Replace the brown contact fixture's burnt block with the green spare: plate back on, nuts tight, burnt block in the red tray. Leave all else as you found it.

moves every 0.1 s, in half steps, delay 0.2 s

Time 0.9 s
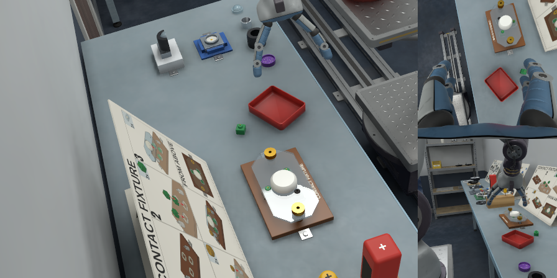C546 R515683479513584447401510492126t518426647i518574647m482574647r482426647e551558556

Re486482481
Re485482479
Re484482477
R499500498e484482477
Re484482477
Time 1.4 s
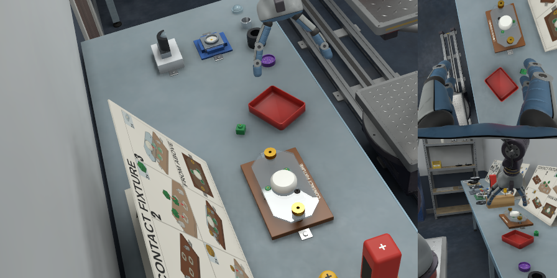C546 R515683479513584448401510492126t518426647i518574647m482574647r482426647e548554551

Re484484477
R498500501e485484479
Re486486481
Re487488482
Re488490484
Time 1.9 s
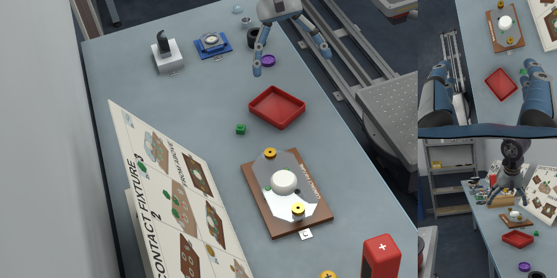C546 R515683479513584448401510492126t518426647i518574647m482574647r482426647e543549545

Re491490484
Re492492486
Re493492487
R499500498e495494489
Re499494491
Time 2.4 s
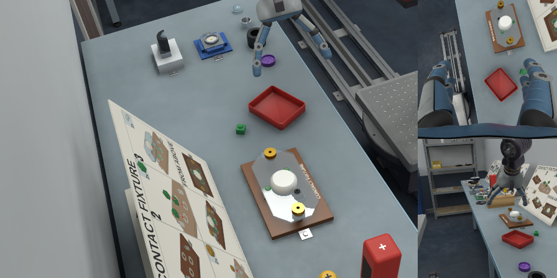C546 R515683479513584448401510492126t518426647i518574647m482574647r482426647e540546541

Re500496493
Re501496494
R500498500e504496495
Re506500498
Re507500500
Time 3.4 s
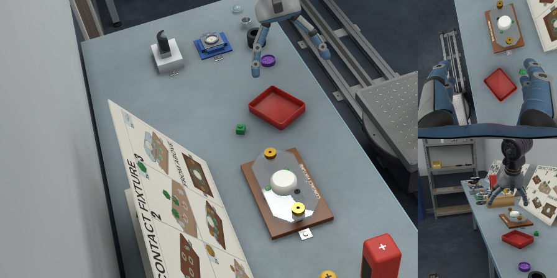C546 R515683479513584448401510492126t518426647i518574647m482574647r482426647e541545538

hold
hold
hold
R501498502
hold
R500500503 B500501500
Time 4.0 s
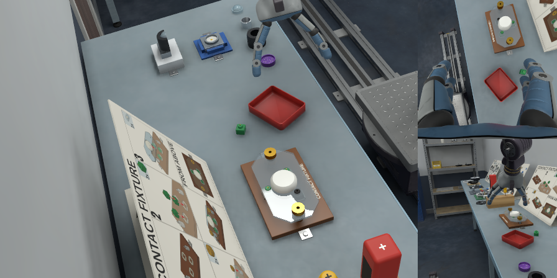C546 R515683479513584448401510492126t518426647i518574647m482574647r482426647e541545538

R500500503 B500502500
R499500506 B500503500
R499498508 B500504500
R497500510 B500504500
R497500510 B500505500
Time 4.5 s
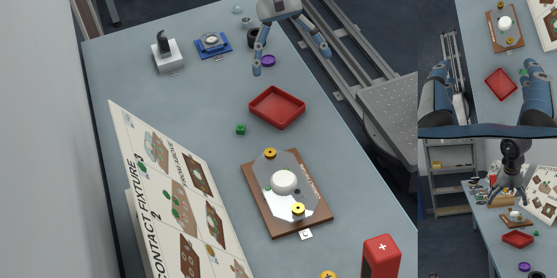C546 R515683479513584448401510492126t518426647i518574647m482574647r482426647e541545538

R497500512 B500506500
R498500514 B500507500
R496500515 B500508500
R497500517 B500509500
R496500518 B500510500
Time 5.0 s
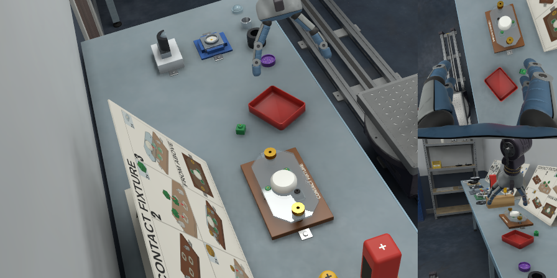C546 R515683479513584447401510492126t518426647i518574647m482574647r482426647e541545537

R495500521 B500510500
R494500522 B500511500
R495500524 B500511500
R495500524 B500512500
R493500525 B500513500
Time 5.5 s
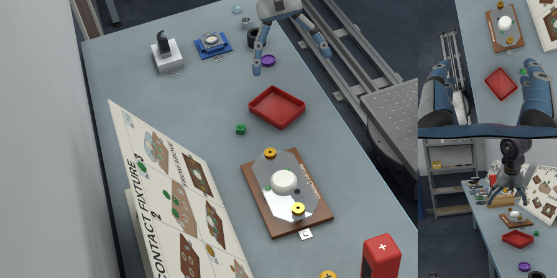C546 R515683479513584447401510492126t518426647i518574647m482574647r482426647e541544535

R493500525 B501514500
R494500526 B501514500
R493500527 B500514500
R494498529 B499515500
R492500530 B500516500
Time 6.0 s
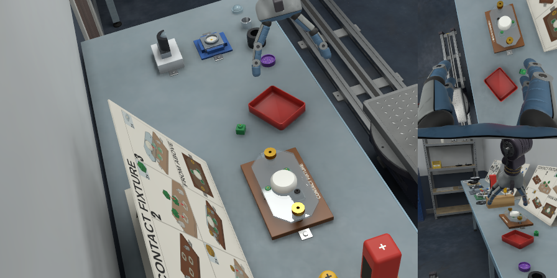C546 R515683479513584448401510492126t518426647i518574647m482574647r482426647e541543532

R492500530 B501516500
R489502530 B500516500
R492500533 B500517500
R492500533 B500517500
R492500533 B500517500
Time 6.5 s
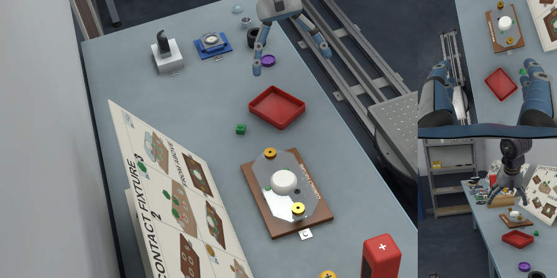C546 R515683479513584447401510492126t518426647i518574647m482574647r482426647e541543529

R493498535 B500517500
R489502533 B500518500
R492500533 B500518500
R490500534 B500518500
R491500536 B500517500
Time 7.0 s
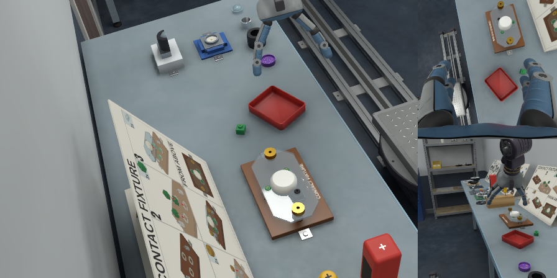C546 R515683479513584447401510492126t518426647i518574647m482574647r482426647e541542526

R492500533 B501517500
R492500533 B501517500
R492500533 B500518500
R493500535 B500518500
R491502531 B500517500
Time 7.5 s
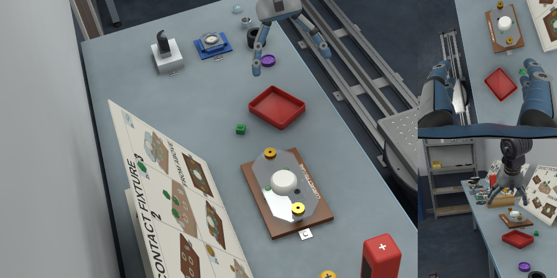C546 R515683479513584447401510492126t518426647i518574647m482574647r482426647e542542524

R492500533 B500517500
R492500533 B500517500
R491500531 B500516500
R492500530 B500515500
R491500529 B500515500
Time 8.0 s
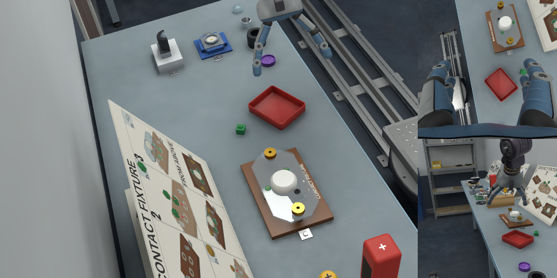C546 R515683479513584447401510492126t518426647i518574647m482574647r482426647e543542521

R493500527 B500515500
R493500527 B500515500
R494500526 B500514500
R493500525 B500514500
R493500525 B500513500
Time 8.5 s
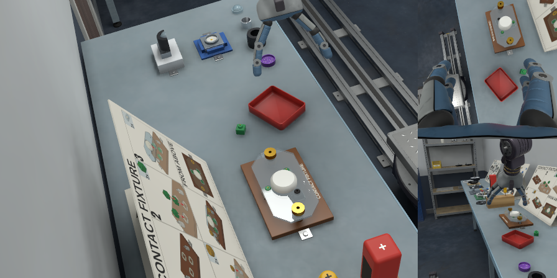C546 R515683479513584447401510492126t518426647i518574647m482574647r482426647e544542518

R495500524 B500512500
R495500524 B500511500
R494500522 B501511500
R494500519 B501510500
R494500516 B500510500
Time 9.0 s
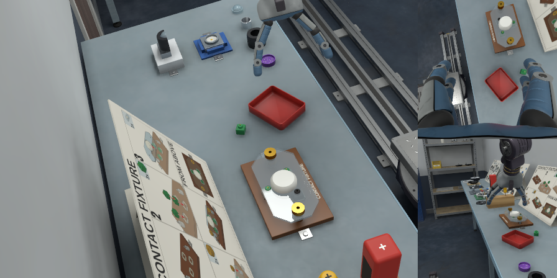C546 R515683479513584447401510492126t518426647i518574647m482574647r482426647e545543516

R497498517 B499509500
R495500514 B500508500
R498500514 B501507500
R495502511 B500506500
R498500511 B499505500
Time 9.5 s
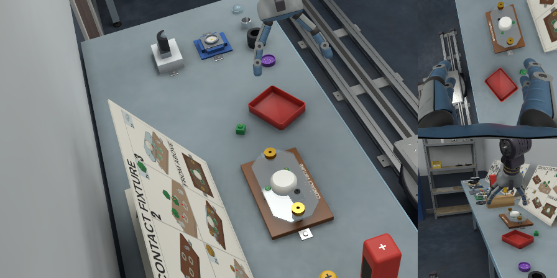C546 R515683478513584447401510492126t518426647i518574647m482574647r482426647e545543515

R497500510 B500504500
R499500506 B501504500
R498500504
R500500503 B499502500
R500500503
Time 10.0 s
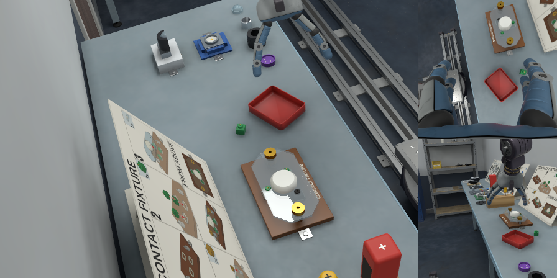C546 R515683478513584447401510492126t518426647i518574647m482574647r482426647e546543514

hold
hold
hold
hold
R499502498502506496500t500502500i500498500m500498500r500502500
R498504494504514492500t500505500i500495500m500495500r500505500
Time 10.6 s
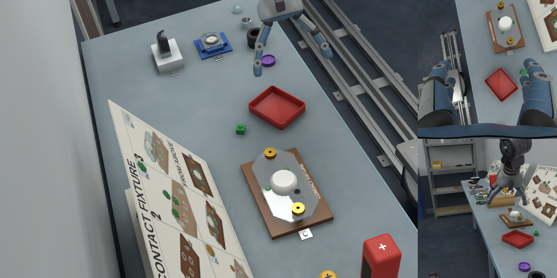C546 R515683478513584447401510492126t518426647i518574647m482574647r482426647e546543514

R493506487509526486500t500508500i500492500m500492500r500508500
R492510481514538478500t500510500i500490500m500490500r500510500
R487514475519552472500t500510500i500490500m500490500r500510500
R486516471524562468500t500508500i500489500m500489500r500511500
R485516466524568468500t500506500i500489500m500489500r500511500
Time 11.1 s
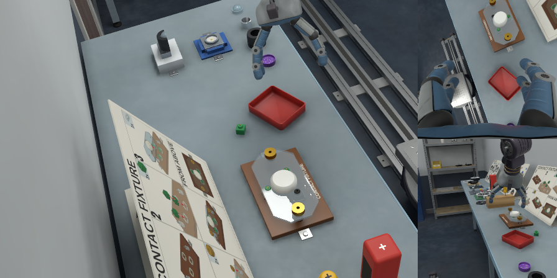C546 R514685476512587452404523516110t518437647i518563647m482563647r482437647e546544509

R484518467523570471500t500505500i500489500m500489500r500511500
R484518467525570472500t500506500i500489500m500489500r500511500
R484516467525568477500t500507500i500489500m500489500r500511500
R483516466523566481500t500508500i500489500m500489500r500511500
R484516467523564484500t500508500i500489500m500489500r500511500
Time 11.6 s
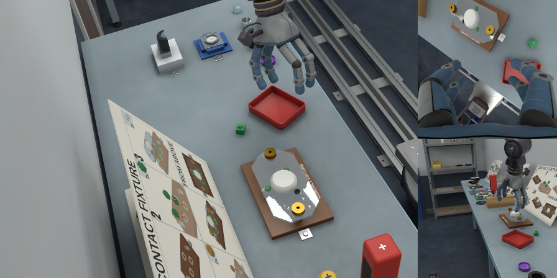C546 R510689468511593464436534569086t518446647i518548647m482548647r482452647e546546500

R482518468521564485500t500509500i500489500m500489500r500511500
R482516468519562489500t500509500i500490500m500490500r500511500
R484516467520562490500t500509500i500495500m500495500r500505500
R485514466520562493500t500509500i500496500m500496500r500504500
R483514466518562494500t500505500
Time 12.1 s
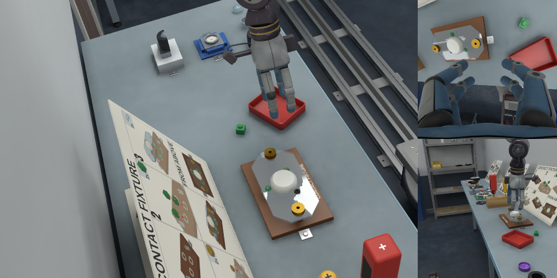C546 R505694460507597478491523597057t518460647i518532647m482532647r482468647e546550489

R484514467518562494500t500506500
R485516469518562497500t500504499i500495499m500495499r500505499
R485514469516560501500t500511497i500484495m500484495r500515495
R486512473514554502500t500501500i500499500m500499500r500501500
R488510479511544502500t500499501i500505501m500505501r500495501
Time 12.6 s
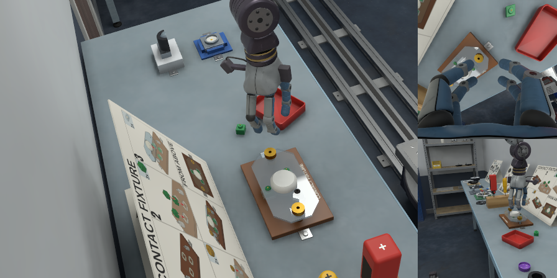C546 R501698451504600492546506589042t518470647i518528647m482528647r482472647e546556479

R492506486507532503500
R494504492504520502500
hold
hold
R502500499
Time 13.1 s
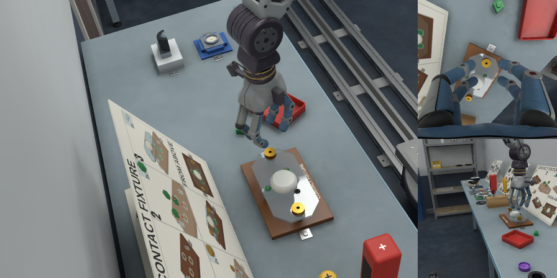C546 R498700446500600500574500567040t518472647i518527647m482527647r482473647e547560473

hold
hold
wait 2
R500508500t500504500i500496500m500496500r500504500
R500516497t500508500i500493500m500493500r500507500
R502530496t500510500i500490500m500490500r500510500
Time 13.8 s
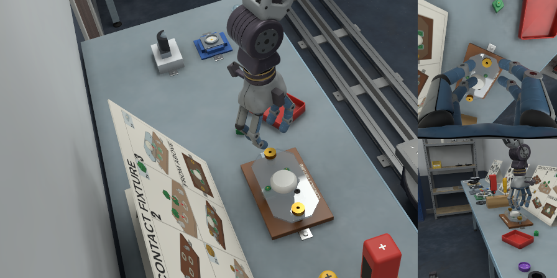C546 R499700446500600500575500567040t518472647i518528647m482528647r482472647e547560473

R504542495t500506500i500495500m500495500r500505500
R504548495t500504500i500495500m500495500r500505500
R504544495500498500500t500505498i500494498m500494498r500506498
R500538497t500513495i500482493m500482493r500518493
R500530500t500501500i500499500m500499500r500501500
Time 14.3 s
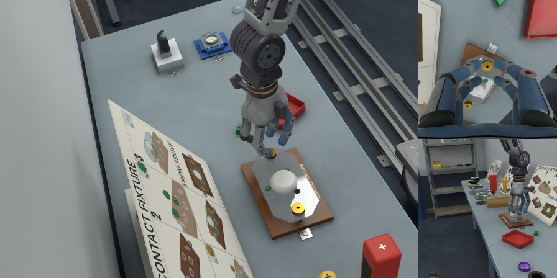C546 R499709445500600500575500567021t518482647i518519647m482519647r482481647e544566471

R500520500t500496502
R500512500i500509504
R499508498
R500506500i500501501
R500506500
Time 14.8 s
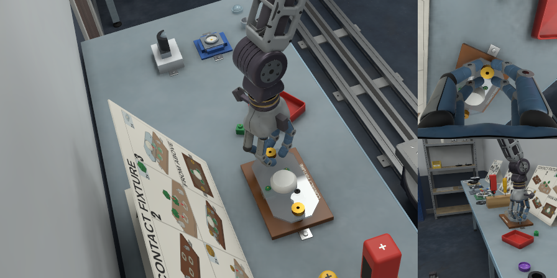C546 R499716444500600500574500567015t518484646i518515646m482515646r482485646e543572469

R500506500
hold
Rt500498501r500499501
hold
Rm500501501
Rt500500501i500497500m500500501r500500501
R500502503t500504500i500494499m500496500r500504500
R498496504
Rt500505500i500494500m500495500r500505500
Rt500504500i500495500m500495500r500505500
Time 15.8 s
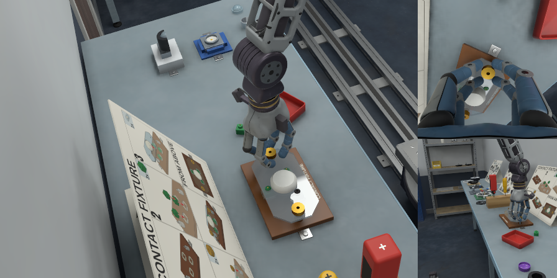C546 R499716444500600500574500567013t518486647i518515647m482516647r482485647e543572469

Rt500504500i500495500r500505500
Rt500505500i500494500m500495500r500505500
Rt500504500m500495500r500505500
Rm500495500
Rt500504499i500493497m500495498r500506498
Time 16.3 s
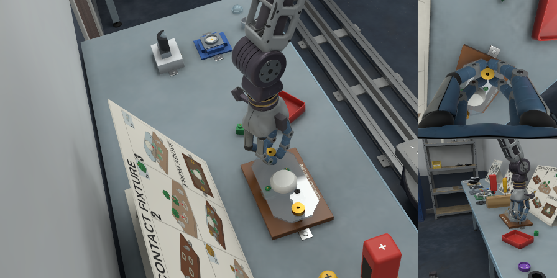C546 R499716445500600500574500567000t518493647i518508647m482509647r482492647e542572470

Rt500509496i500486493m500488494r500512494
Rt500513494i500480490m500483491r500518491
Rm500483491r500518491
R500500500500492500500t500512494
R500498500500450500500
R500498500500406500500
R500498500500384500500i500484491m500487493r500514492
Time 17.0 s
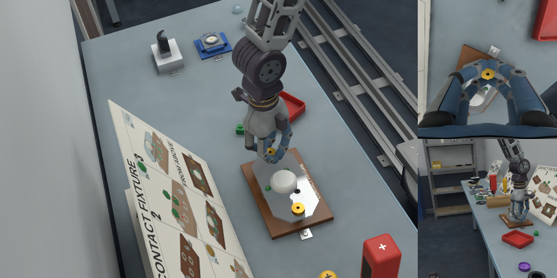C546 R499716445500600500573500569000t519497646i518503646m482506646r482495646e542572470

R500500500500380500500t500509495m500487494r500514492
R500500500498378501500t499509495i500483491r500515492
R498498501498378501500t499510495
R498498501500378500500m500487493
R499500498500380500500
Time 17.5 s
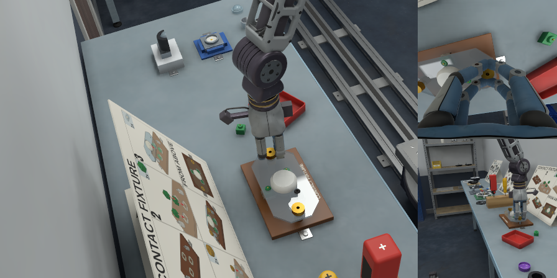C546 R499716445500600500481500598000t519497645i518505647m482503645r482496646e543572470

R499500498500380500500
R500498500500378500500
R500498500500378500500
R498500501500378500500
R498500501499378498500
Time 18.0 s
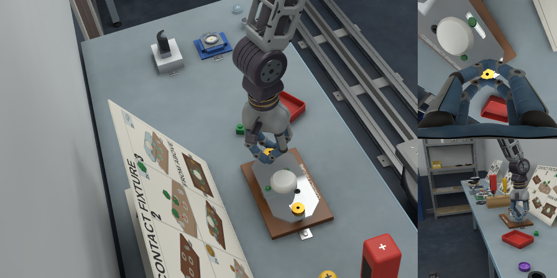C546 R499716445500600500403500526000t519497646i518504647m482503645r482496646e543572470

R500500500499378498500
R500500500500380500500
R500498500500380500500
R500500500500378500500
R500500500500378500500
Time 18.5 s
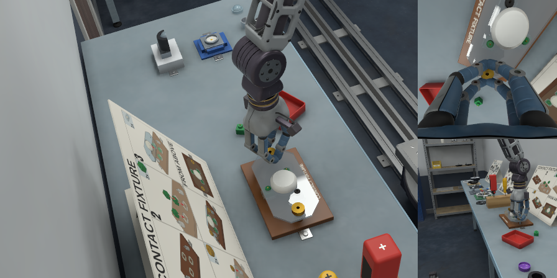C546 R499716445500600500434500424000t519498645i518504647m482503645r482495646e543572470

R500500500500378500500
R500500500500378500500
R500500500500378500500
R500500500500378500500
R500500500500380500500
